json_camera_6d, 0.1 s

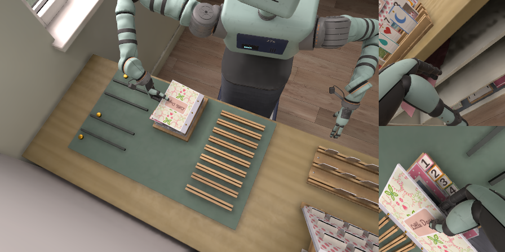R -97 -112 1100, 89 46 -2, -16 35 92, 3, tips 13 29 105, 18 45 105, 4 44 104. L 634 -2 1135, 10 37 92, 26 -91 33, 81, tips 13 10 103, 18 -89 104, 3 -90 105. Base. Camera 1832, -10 -37 -92
{"right": {"position": [-0.097, -0.112, 1.100], "rotation": [-0.430, 0.819, -0.380, -0.157, 0.347, 0.925], "gripper": 0.003, "thumb": [0.013, 0.029, 0.105], "index": [0.018, 0.045, 0.105], "middle": [0.004, 0.044, 0.104]}, "left": {"position": [0.634, -0.002, 1.135], "rotation": [-0.959, -0.209, 0.189, 0.263, -0.906, 0.331], "gripper": 0.081, "thumb": [0.013, 0.010, 0.103], "index": [0.018, -0.089, 0.104], "middle": [0.003, -0.090, 0.105]}, "base": [0.000, 0.000, 0.000]}

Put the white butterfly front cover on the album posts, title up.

{"right": {"position": [-0.095, -0.110, 1.101], "rotation": [-0.425, 0.841, -0.336, -0.273, 0.234, 0.933], "gripper": 0.017, "thumb": [0.013, 0.021, 0.105], "index": [0.018, 0.055, 0.105], "middle": [0.004, 0.057, 0.104]}, "left": {"position": [0.634, -0.001, 1.135], "rotation": [-0.959, -0.210, 0.189, 0.263, -0.906, 0.331], "gripper": 0.081, "thumb": [0.013, 0.010, 0.103], "index": [0.018, -0.089, 0.104], "middle": [0.003, -0.090, 0.105]}, "base": [0.000, 0.000, 0.000]}
